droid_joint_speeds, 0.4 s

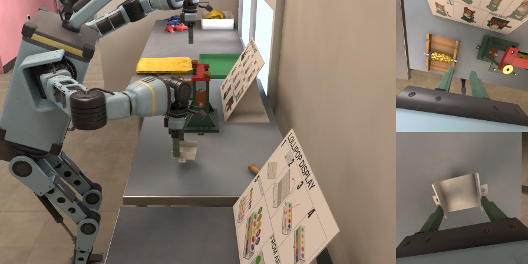R joints 123 72 -101 108 -88 87 -128, 455 -404 77, 0 0 -100, -28 -96 0, 86. L joints 136 21 -89 62 -76 107 -146, 586 163 301, 1 0 -100, -17 -99 0, 38. Torso joints 431. Base. Camera 315 -1651 762, 15 88 -45, 99 -16 0

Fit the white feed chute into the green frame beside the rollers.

[0.19, -0.39, 0.08, 0.17, 0.21, 0.15, 0.45, 0.26, -0.02, 0.00, 0.00, 0.01, 0.00, -0.01, 0.00, 0.65, 0.005, 0.000, 0.000, 0.000]
